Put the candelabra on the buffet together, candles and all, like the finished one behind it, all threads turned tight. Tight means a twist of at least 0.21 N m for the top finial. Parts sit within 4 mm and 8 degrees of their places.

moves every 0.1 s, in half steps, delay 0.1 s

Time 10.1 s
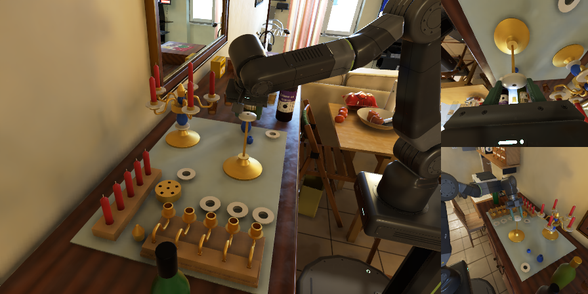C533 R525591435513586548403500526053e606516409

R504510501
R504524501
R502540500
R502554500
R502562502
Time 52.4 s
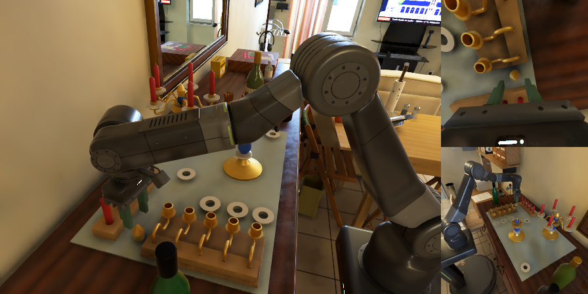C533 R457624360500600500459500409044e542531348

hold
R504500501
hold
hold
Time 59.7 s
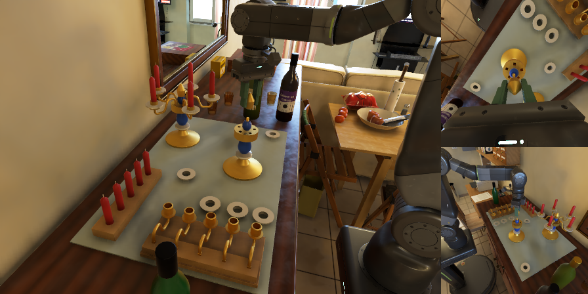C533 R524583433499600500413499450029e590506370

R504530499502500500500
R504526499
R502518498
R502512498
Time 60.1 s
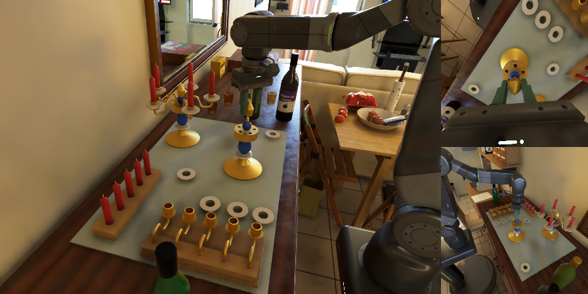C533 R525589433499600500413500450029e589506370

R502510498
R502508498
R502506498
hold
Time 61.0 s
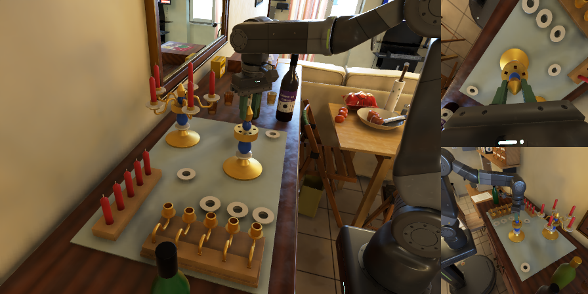C533 R525592433499600500413500450029e589506371

R502500498500570500500
R502500500500592500500
R502500500500604500500
R502500500500608500500
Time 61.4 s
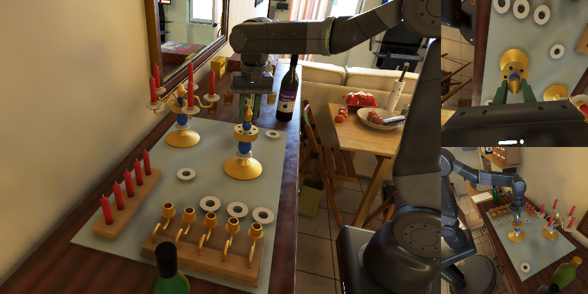C533 R525592433500600500400500503028e588507371

R502500500500608500500
R502500500500608500500
R502500500500608500500
R502500500500608500500
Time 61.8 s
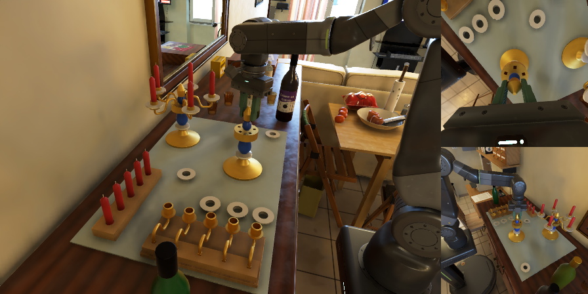C533 R525592433500600500434500575028e588507371

R502500500500606500500
R502500500500606500500
R502500500500608500500
R502500500500608500500
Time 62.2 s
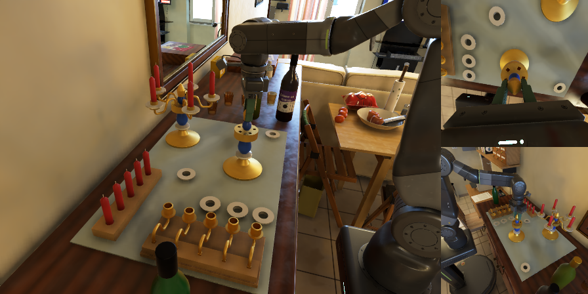C533 R525592433500600500509500600028e588507371

R502500500500608500500
R502500500500608500500
R502500498500608500500
R502500498500608500500
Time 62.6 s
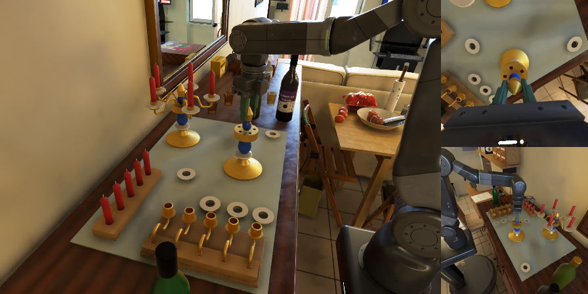C533 R525592433500600500578500562028e588507371

R502500500500608500500
R502500500500608500500
R502500500500608500500
R502500498500608500500
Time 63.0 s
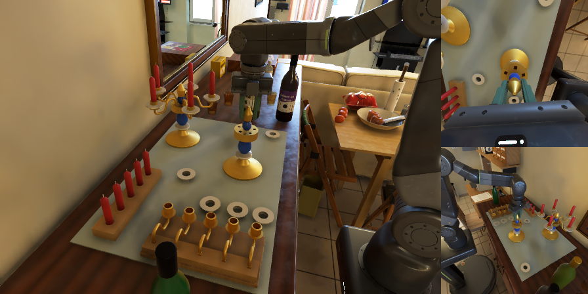C533 R525592433500600500599500486028e588507371

R502500498500608500500
R502500498500608500500
R502500500500608500500
R502500500500608500500
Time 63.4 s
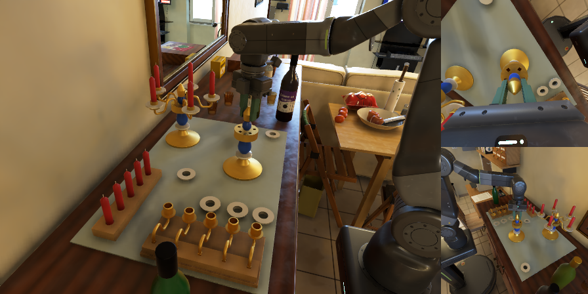C533 R525593433500600500558500418028e588507371

R502500498500606500500
R502500498500598500500
R502500498500584500500
R502500500500552500500
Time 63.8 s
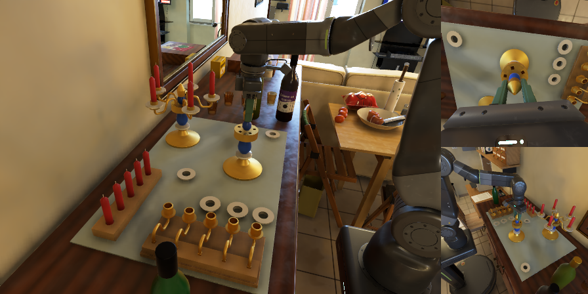C533 R525593433500600500486500401028e588507371

hold
hold
hold
R502502498500500500511
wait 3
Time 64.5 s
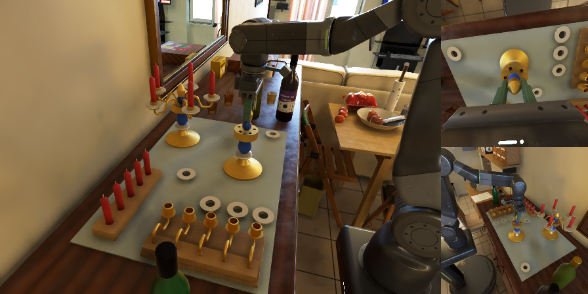C533 R525593433500600500471500404028e588507371

hold
hold
R502498500500480500500
R502498500500446500500
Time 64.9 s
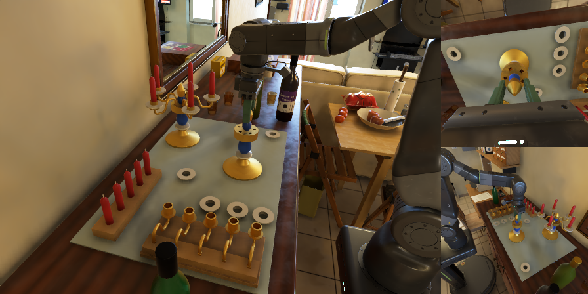C533 R525593433500600500471500404039e588507371

R500498498500416500500
R502498498500400502500
R502498498500394502500
R502498498500392500500
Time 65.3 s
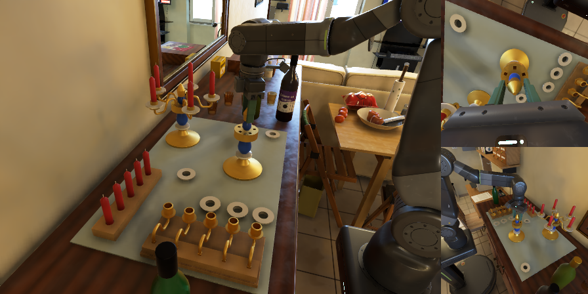C533 R525593433500600500526500403039e588507371

R502498498500390500500
R502498500500390500500
R502498500500390500500
R502500498500390500500
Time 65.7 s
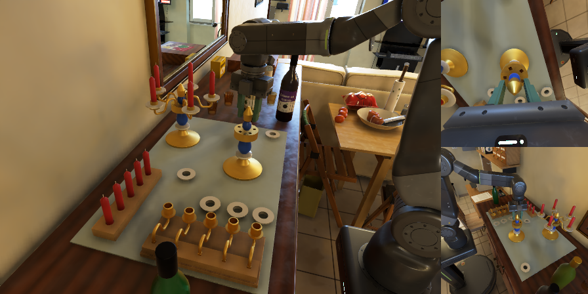C533 R525593433500600500589500454039e588507371

R502500498500392500500
R502498498500392500500
R502498498500390500500
R502498498500390500500
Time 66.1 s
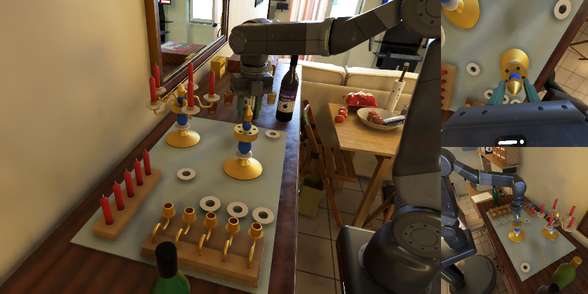C533 R525593433500600500594500533039e588507371

R502498500500392500500
R502500500500392500500
R502500498500390500500
R502498498500390502500
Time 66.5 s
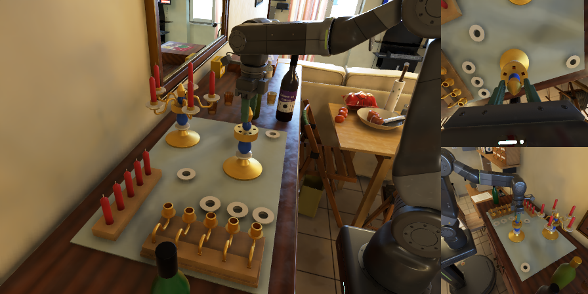C533 R525593433500600500540500592039e588507371

R502498498500390502500
R502498498502392500500
R500500498502392500500
R500500500500390500500
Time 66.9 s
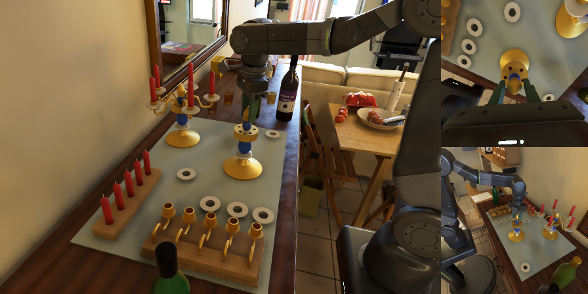C533 R525593433500600500459500591039e588507371

R502498500500390500500
R502498498500392500500
R502498498500396500500
R502500498500404500500
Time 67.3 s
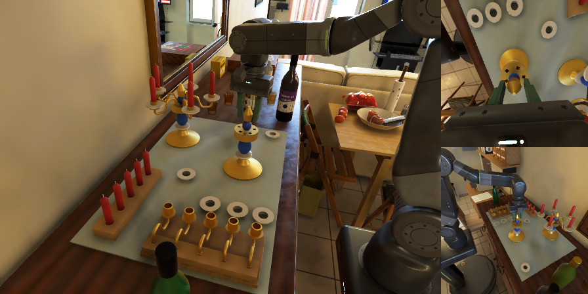C533 R525593433500600500409500542039e588507371

R502500498500430500500
R502498498500468500500
hold
hold
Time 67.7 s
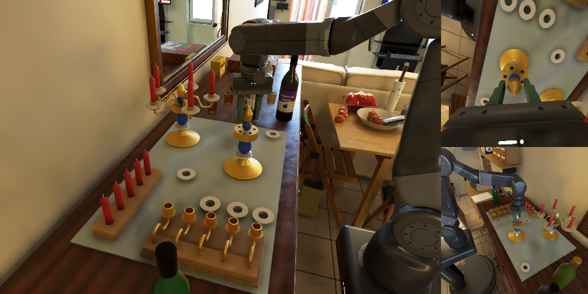C533 R525593433500600500402500482039e588507371

R502498500500500500481
hold
hold
R502500498
hold
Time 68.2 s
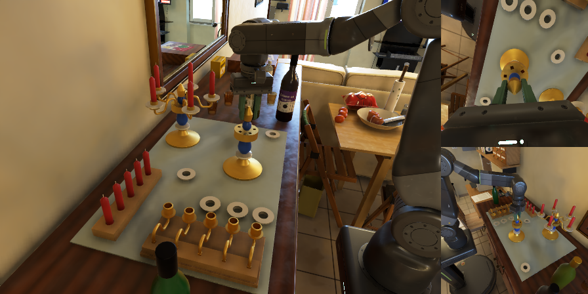C533 R525593433500600500402500482028e588507371

hold
R502500498500520500500
R502500498500554500500
R502500498500584500500
R502500498500600500500
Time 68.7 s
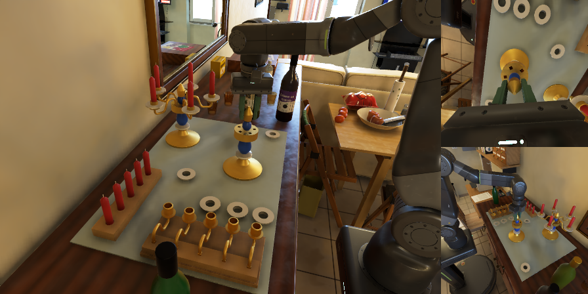C533 R525593433500600500400500500028e588507371

R502500498500608500500
R502500498502610500500
R500500498502608500500
R500500498500608500500
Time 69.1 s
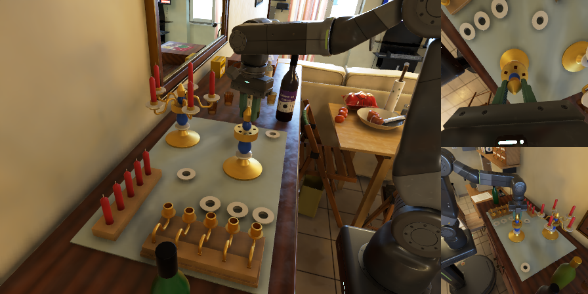C533 R525593433500600500430500571028e588507371

R500500498500610502500
R500500498500610502500
R500500498500610500500
R500500498500610500500
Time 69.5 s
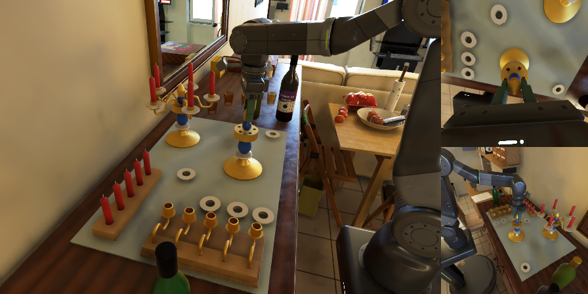C533 R525593433500600500504500600028e588507371

R500500500500610500500
R500500500500608500500
R500500500500608500500
R500500500500610500500
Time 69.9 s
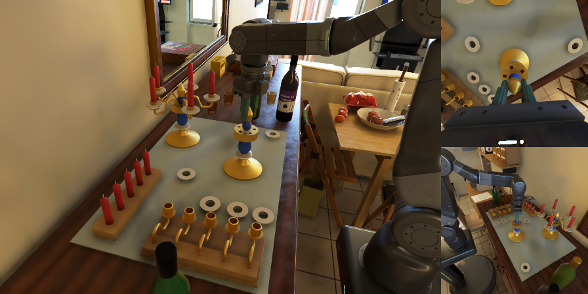C533 R525593433500600500576500565028e588507371

R500500500500610500500
R500500500502610500500
R502500500502610500500
R502500500500610500500
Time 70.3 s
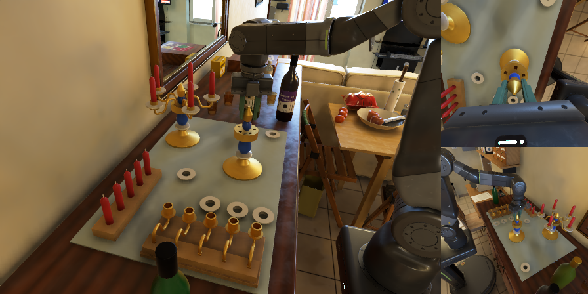C533 R525593433500600500599500488028e588507371

R502500500500608500500
R502500500500608500500
R502500500500610500500
R502500500500610500500
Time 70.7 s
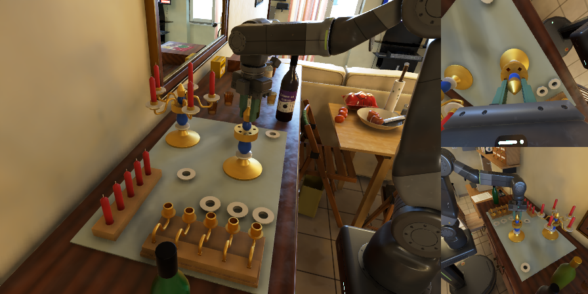C533 R525593433500600500559500419028e588507371

R502500500500604500500
R504500499500596500500
R504500499500570500500
R504500499500534500500
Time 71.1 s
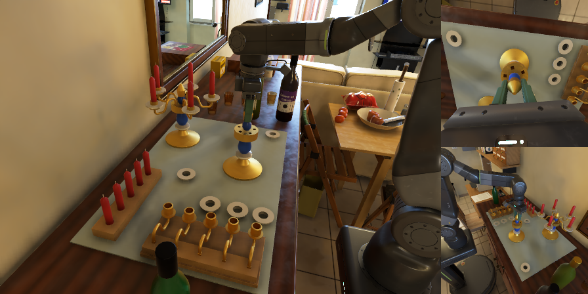C533 R524593433500600500485500401028e588507371

hold
hold
R504500497500498500511
hold
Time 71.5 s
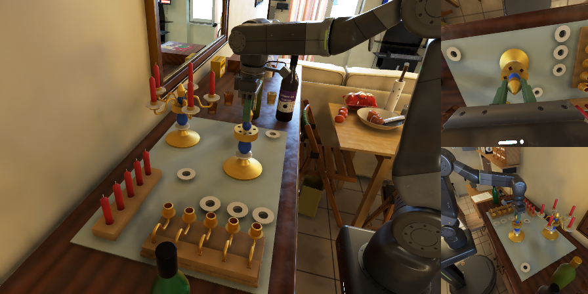C533 R524593433500600500470500405028e588507371

hold
hold
R500498500500494500500
R500498500500464500500
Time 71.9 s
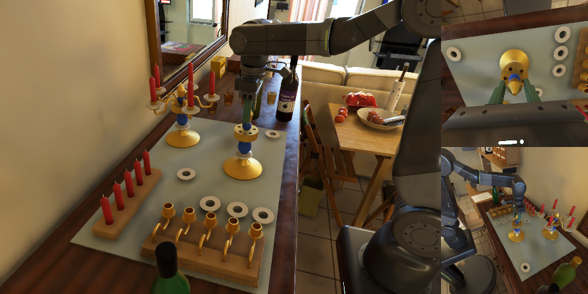C533 R525593433500600500470500404039e588507371

R502498498500428500500
R502498498500406500500
R502498498500396500500
R502500498500392500500
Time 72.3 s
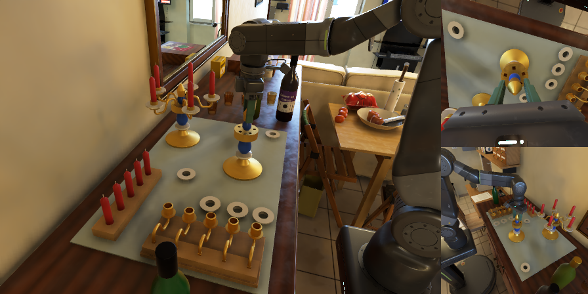C533 R525593433500600500516500401039e588507371

R502500498500390500500
R502498498500390500500
R502498498500390500500
R502498500500390500500
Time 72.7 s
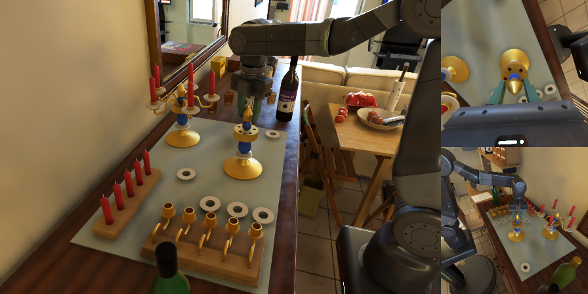C533 R525593433501600500583499445039e588507371

R502498500500390500500
R502498498500392500500
R502500498500392500500
R502500498500390500500
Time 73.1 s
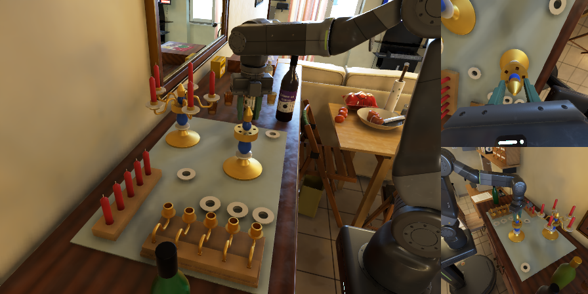C533 R525593433500600500597500524039e588507371

R502498500500390500500
R502498500500390500500
R502498498500392500500
R502500498500392500500
